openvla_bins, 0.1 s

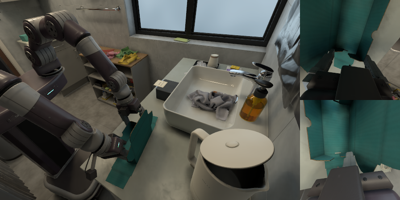R -79 216 537, 57 54 62, 82 -32 -47, 0. L -65 106 670, 30 81 50, -89 4 46, 94. Base. Camera 559, -7 -76 -64

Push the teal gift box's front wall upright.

128 128 128 128 128 128 1 130 129 129 126 134 125 255 128 128 128
